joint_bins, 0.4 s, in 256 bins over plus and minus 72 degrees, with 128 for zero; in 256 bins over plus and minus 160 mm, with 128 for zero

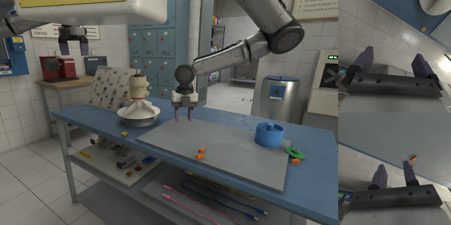R joints 58 41 -118 125 39 -69 79, 259 -163 138, 1 1 -100, 35 -94 -1, 41. L joints 1 64 -4 144 72 -109 52, 289 344 375, 0 0 -100, 0 -100 0, 94. Torso joints 508. Base. Camera -438 -314 404, 90 27 -33, 29 -96 1

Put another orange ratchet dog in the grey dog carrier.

119 140 116 126 107 141 116 111 128 128 128 128 128 128 128 255 128 128 128 128
